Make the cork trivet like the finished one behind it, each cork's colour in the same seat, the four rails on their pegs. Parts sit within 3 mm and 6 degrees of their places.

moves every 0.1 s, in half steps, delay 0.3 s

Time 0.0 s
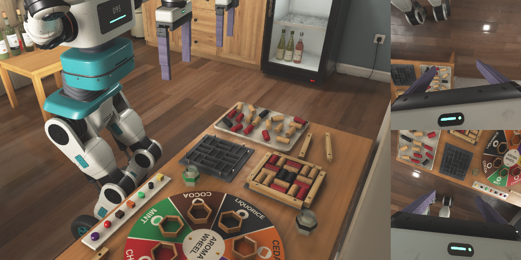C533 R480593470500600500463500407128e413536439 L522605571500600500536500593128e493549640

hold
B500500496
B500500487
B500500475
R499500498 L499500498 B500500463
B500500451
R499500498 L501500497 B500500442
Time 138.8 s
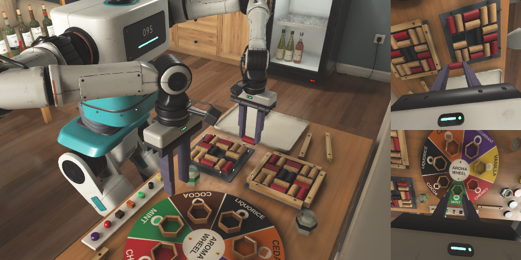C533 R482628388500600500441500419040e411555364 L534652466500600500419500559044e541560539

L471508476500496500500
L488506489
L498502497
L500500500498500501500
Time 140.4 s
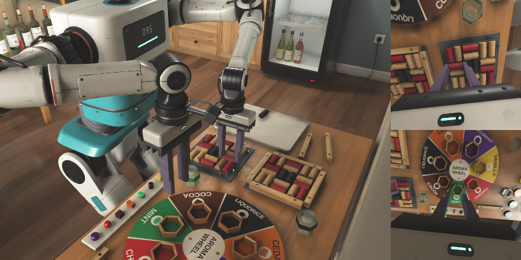C533 R482627388500600500441500419040e411555364 L519661455500600500415500552044e538565522

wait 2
L501514502
L501504502500500500510
L500502500500500500508
hold
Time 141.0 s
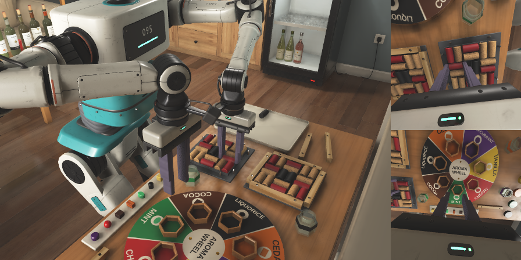C533 R482627388500600500441500419040e411555364 L519662455500600500415500552044e538566522

L500500500
hold
hold
L501500502
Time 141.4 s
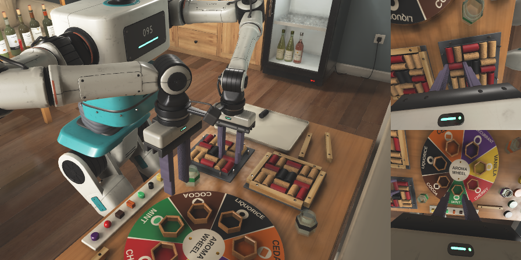C533 R482627388500600500441500419040e411555364 L519662455500600500415500552049e538565522

hold
hold
hold
L500484500
L501468502
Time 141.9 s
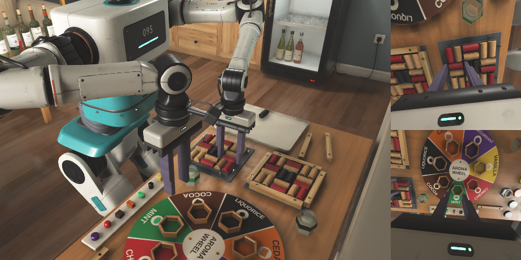C533 R482627388500600500441500419040e411555364 L519662455500600500415500552052e538565522

L505464511500494500500
L512472525501484502500
L528480549501470502500e511476551
L540486572500458500500
L550492592500448500500
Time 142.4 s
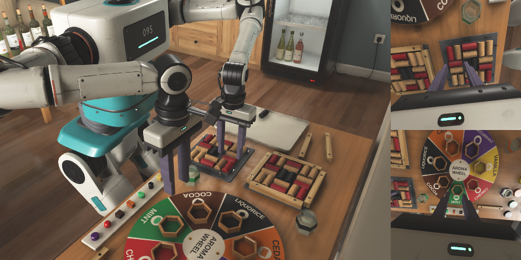C533 R482627388500600500441500419040e411555364 L520656456500600500414501551052e538562524

L557498604500440500500
L559500608500438500500
L559500608503438501500e492494605
L559500608503438501500e484496601
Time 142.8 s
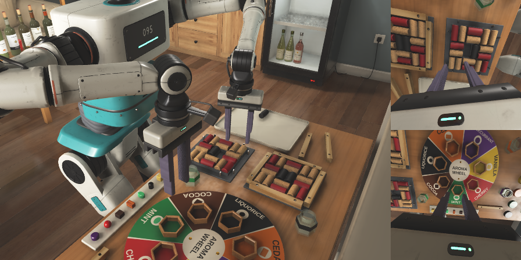C533 R482627388500600500441500419040e411555364 L528653471500600499403500522052e541558540

L558502606503438501500e477500598
L561504606500438500500
L559504605502440499500
L553508595502446499500
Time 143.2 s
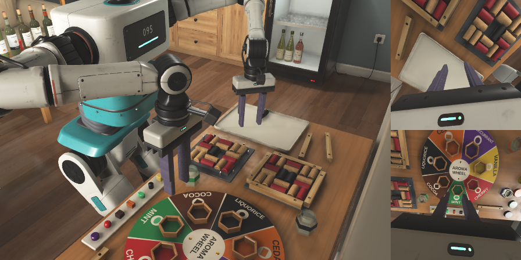C533 R482627388500600500441500419040e411555364 L541653495500600499403500475052e539557565

L544512582503452501500e473528560
L532512558503466501500
L519510535502480499500
L507506514
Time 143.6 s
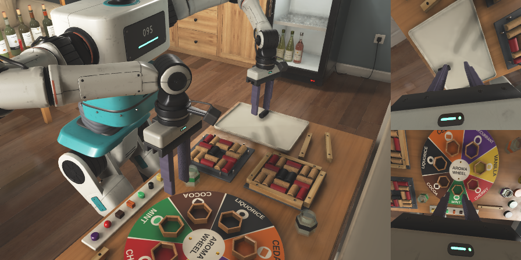C533 R482627388500600500441500419040e411555364 L554654517500600499424499434052e532560585

L502502503
L500500500500500500500
hold
L500502500
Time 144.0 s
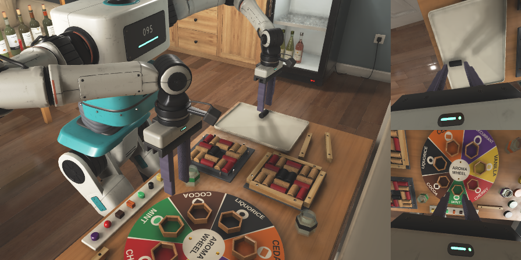C533 R482627388500600500441500419040e411555364 L559656526500600500438500422052e529564591

L502512499
L502522499
L500524500
L500520500
hold
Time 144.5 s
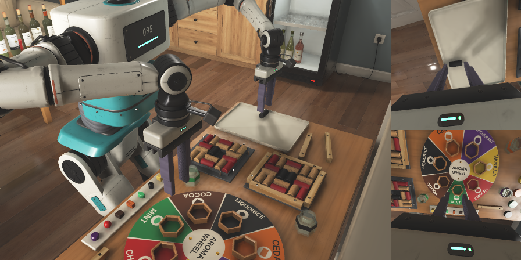C533 R482627388500600500441500419040e411555364 L559657526500600500438500422052e529564590

hold
L500500500500500500485
hold
hold
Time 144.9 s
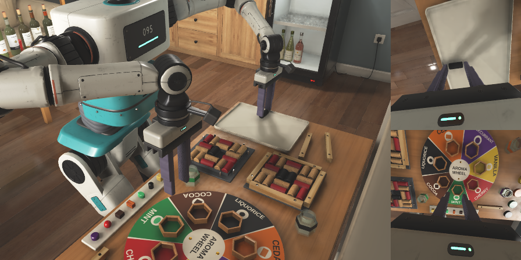C533 R482627388500600500441500419040e411555364 L559661526500600500438500422052e530565590

hold
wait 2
L500482500
L499464498
L493462490
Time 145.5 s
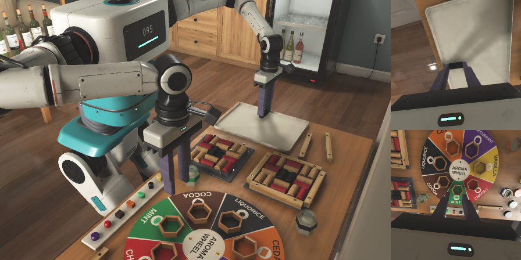C533 R482627388500600500441500419040e411555364 L559661526500600500438500422044e530565590

L484470477
L468476454500498500500
L453484435500496500500e523480455
L440492420500496500500
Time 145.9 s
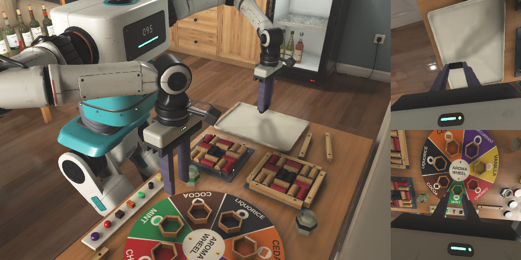C533 R482627388500600500441500419040e411555364 L558655525500600500438500422044e529564591

L434496410500494500500
L432500404500494500500
L431500402498494501500e528488403
L431500402498494501500e522488400
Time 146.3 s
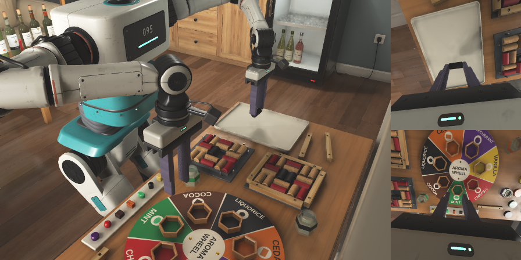C533 R482628388500600500441500419040e411555364 L547651509501600500440501420044e534560582

L432500404498494501500e515494398
L430502405498494501500e508500395
L433504405498496501500e500504393
L440510415498496501500e493508401
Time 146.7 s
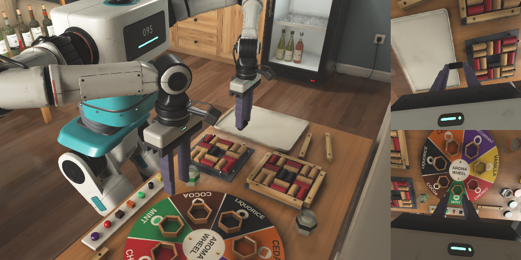C533 R482628388500600500441500419040e411555364 L531651488501600501444501417044e540558560

L448512427498496501500
L462510448
L479508469497498499500
L491504487
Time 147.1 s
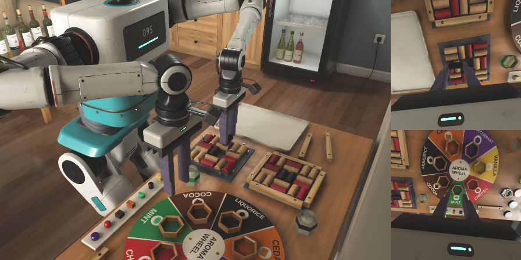C533 R482628388500600500441500419040e411555364 L516653466500600501447500415044e540559532

L498502497500500500500
hold
hold
L501510502
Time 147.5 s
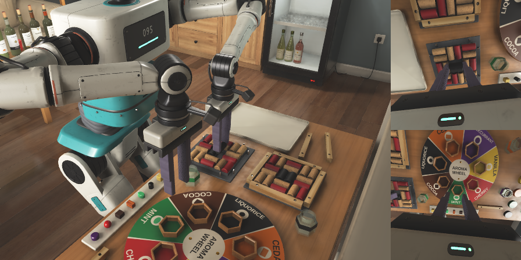C533 R482627388500600500441500419040e411555364 L513654462500600500448500415044e539560528

L501520502
L500522500
L500516500
L500512500
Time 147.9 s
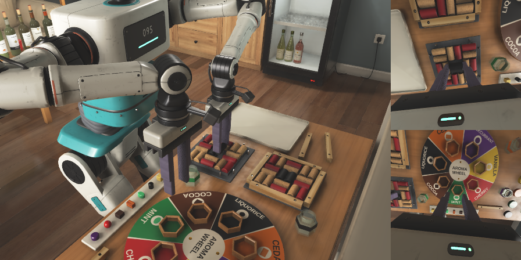C533 R482627388500600500441500419040e411555364 L513656462500600500448500415044e539560527

hold
L500502500
hold
hold
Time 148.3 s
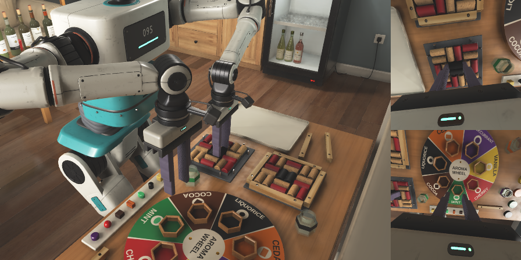C533 R482627388500600500441500419040e411555364 L513659462500600500448500415044e539563526

L501500502500500500510
L501500502500500500508
hold
hold
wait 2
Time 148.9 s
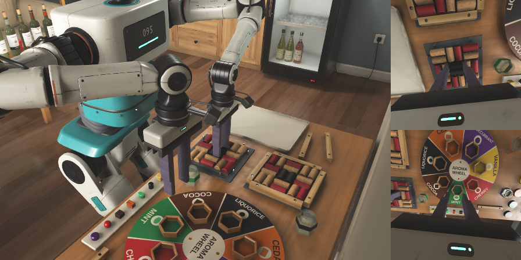C533 R482627388500600500441500419040e411555364 L513659462500600500448500415044e539563527

hold
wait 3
L500492500
L500486500500500500460
L502490499
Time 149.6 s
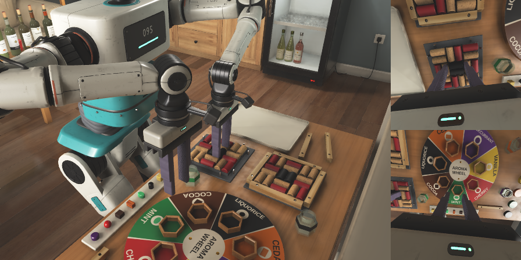C533 R482627388500600500441500419040e411555364 L513659462500600500448500415052e539563527

L499496498
L499498498
L500500500
L500508500
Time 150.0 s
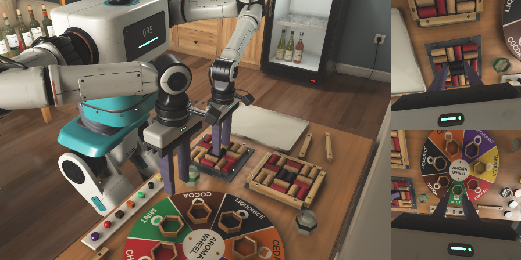C533 R482627388500600500441500419040e411555364 L513657462500600500448500415050e539562527

L500516500
L500520500
L500522500
L500520500
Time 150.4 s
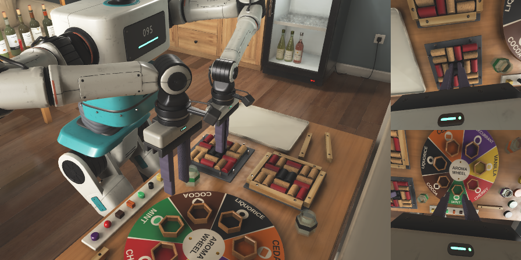C533 R482627388500600500441500419040e411555364 L513658462500600500448500415012e539562527

L500524500
hold
hold
L501490502
L503458501500502500520
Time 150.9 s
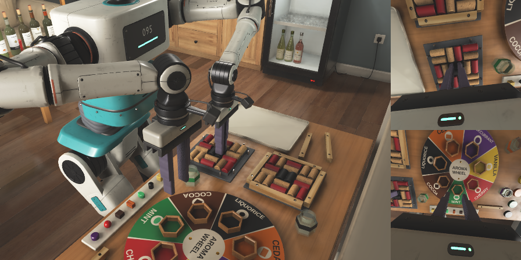C533 R482627388500600500441500419040e411555364 L513660462500600500448500415012e539563526

L514444500500508500500
L529454507500518500500
L560470510500536500500
L589478514500552500500
L612488518500566500500
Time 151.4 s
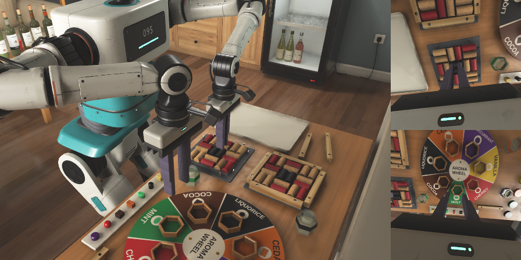C533 R482627388500600500441500419040e411555364 L515651462500600500444500417028e539559530

L623496520500576500500e508512536
L628500521500578500500e505514525
L631500522500578500500
L630500520499580498500
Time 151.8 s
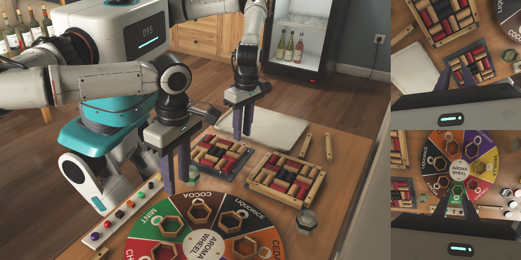C533 R482627388500600500441500419040e411555364 L532647465500600500419500442032e541560537

L627502520501580497500
L616512520501572497500
L598522516499562498500
L570530510499544498500
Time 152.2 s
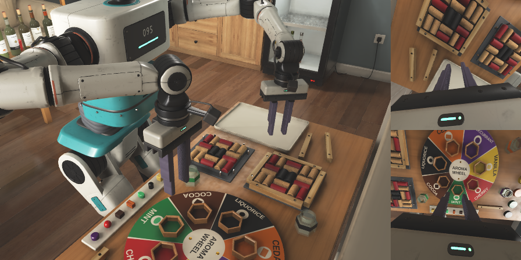C533 R482627388500600500441500419040e411555364 L565647471499600500400499504032e542566540

L542534505501526497500
L519530499501514497500
L505520497
L501510497
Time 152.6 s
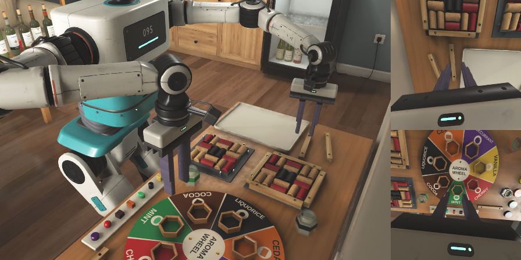C533 R482627388500600500441500419040e411555364 L583652474499600500409499541032e541571535

hold
hold
L500500500
L500502500500500500494
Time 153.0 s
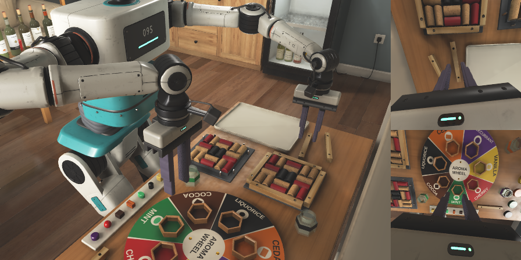C533 R482627388500600500441500419040e411555364 L585656474500600500411500546032e541574533

L499516503500498500500
L499532503500496500500
L499532503
L500524500
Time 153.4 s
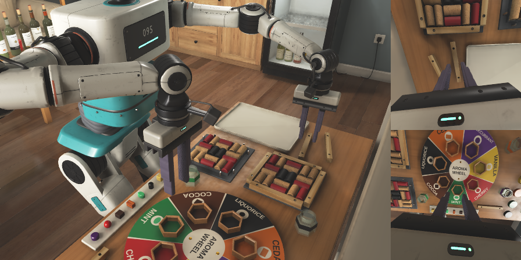C533 R482627388500600500441500419040e411555364 L585657474500600500411500546032e541574533

L500514500
hold
hold
L500500500500500500487
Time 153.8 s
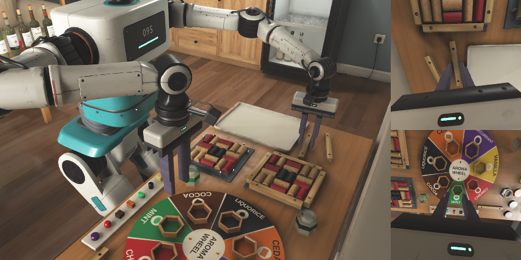C533 R482627388500600500441500419040e411555364 L585663474500600500411500545026e541577532

hold
hold
hold
hold
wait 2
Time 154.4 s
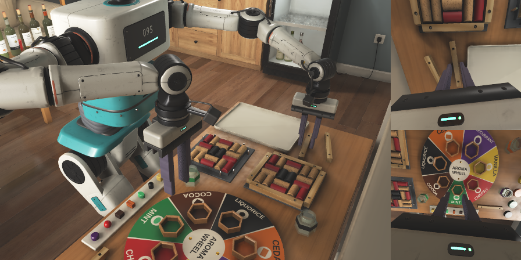C533 R482627388500600500441500419040e411555364 L585663474500600500411500545018e541578532

hold
L500468500
L500436500
L500430500
L497444499
L488458496
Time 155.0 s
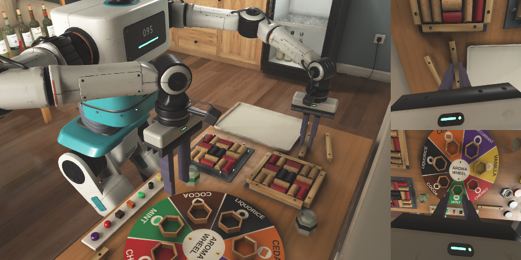C533 R483628388500600500441500419040e411555364 L585661474500600500411500545015e541576533

L473466489
L448478480500502500500
L425488471500504500500e500474510
L405494463500504500500
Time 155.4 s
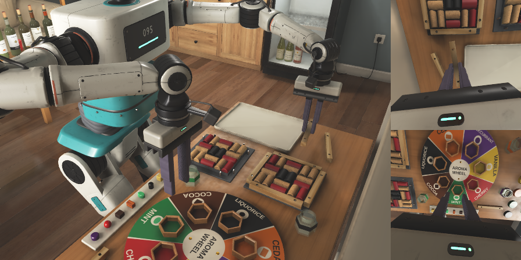C533 R482628388500600500441500419040e411555364 L583647474500600500411500545015e541568536

L391498458500504500500
L386502457501504502500
L387506456499506503500
L391516458
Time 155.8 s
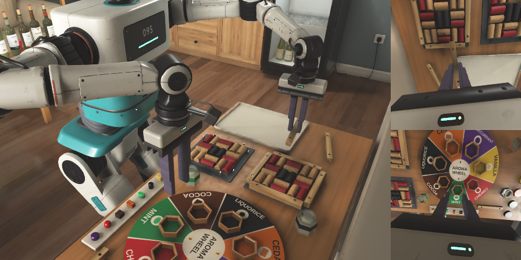C533 R482627388500600500441500419040e411555364 L568644468501600500412501547015e541564537

L396526462500504500500
L415536468501504502500
L437540475
L464534486498502501500
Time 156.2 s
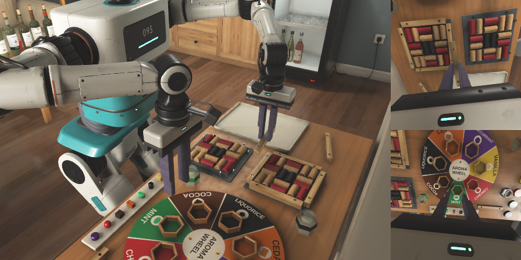C533 R482627388500600500441500419040e411555364 L541647457501600500413501550015e540563529

L487522495
L494510499
hold
L500500500
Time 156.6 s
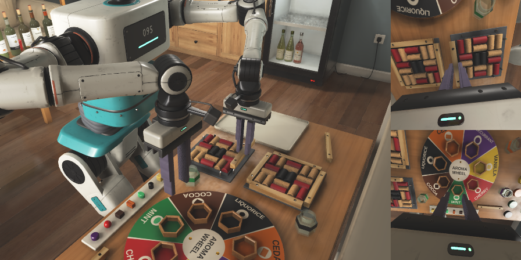C533 R482628388500600500441500419040e411555364 L529654453501600500414500552015e539566525

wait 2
L502506499501500502500
L502514499
L500514500
L500510500
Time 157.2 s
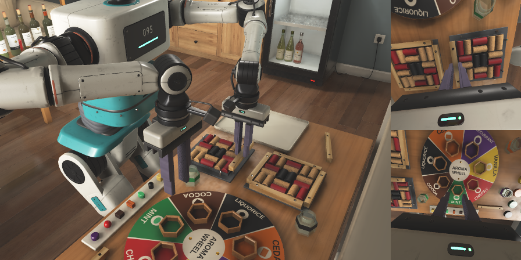C533 R482627388500600500441500419040e411555364 L528655453500600500415500552015e539567525

L500510500
L500508500
L500506500
L500504500
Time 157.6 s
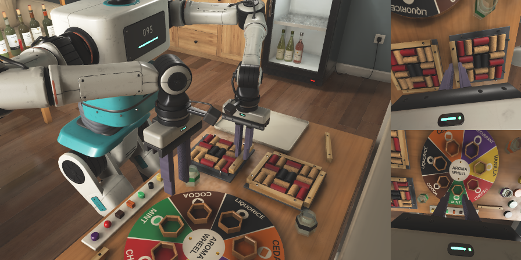C533 R482627388500600500441500419040e411555364 L529658453500600500415500552015e539569524

hold
hold
L500500500500500500508
hold
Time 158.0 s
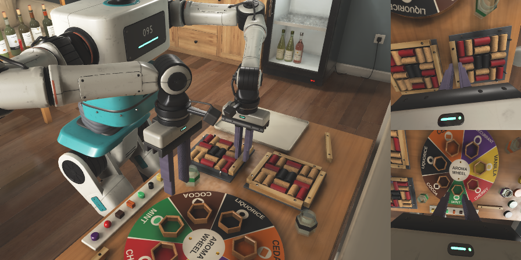C533 R482627388500600500441500419040e411555364 L528660453500600500415500552015e539570524

hold
hold
hold
hold
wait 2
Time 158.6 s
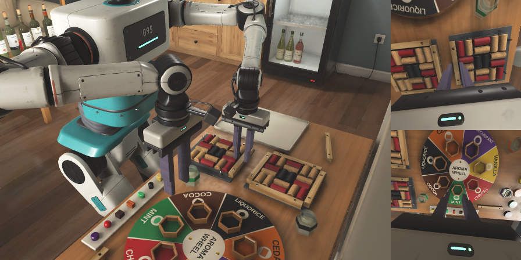C533 R482627388500600500441500419040e411555364 L528660453500600500415500552023e539570524

L500478500
L503456501500500500510
L515452504499500498500
L532462507499498498500
L562472516498494497500
L592480525497490492500
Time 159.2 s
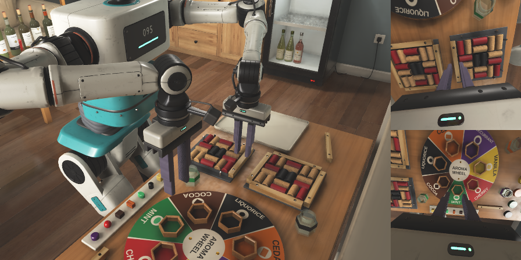C533 R482627388500600500441500419040e411555364 L529654453500600500415500552023e539567525

L614490531496488491500
L626496535496488491500e506496534
L632500538496488491500
L633498535495488489500
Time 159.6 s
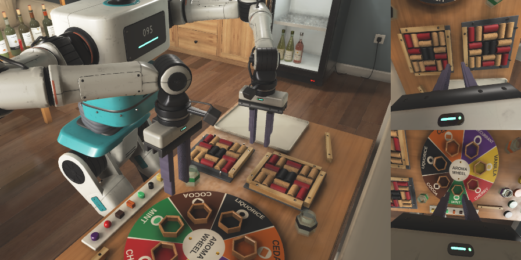C533 R482627388500600500441500419040e411555364 L545648457504600498412505547033e540564531

L632502538495488489500
L630504537495488489500
L619512533498488489500
L601522528498490489500
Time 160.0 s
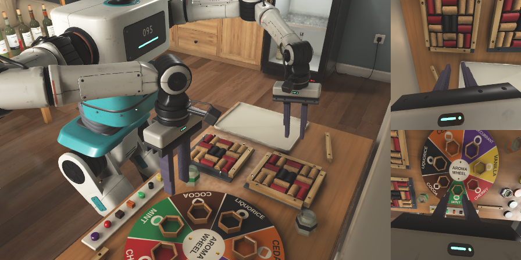C533 R482627388500600500441500419040e411555364 L574647465511599495409512539033e541565537

L573530518497494492500
L543534510498496494500
L518530502
L506520498
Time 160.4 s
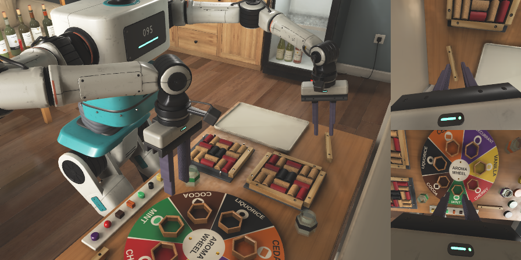C533 R482628388500600500441500419040e411555364 L599651473518598494407519531033e541570536

L501510497
hold
hold
L500500500
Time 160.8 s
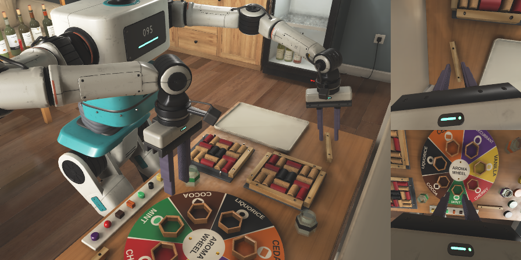C533 R482627388500600500441500419040e411555364 L602657473520598494407521530033e541575533

L500504500500500500494
L503518501500498500500
L504532502500494500500
L506532501
L504524499
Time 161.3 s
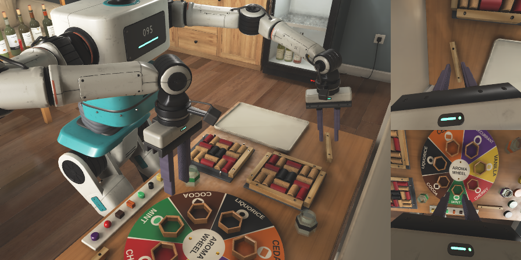C533 R482627388500600500441500419040e411555364 L603657473520598494407521529033e541576532

L502514499
hold
hold
L500500500500500500486
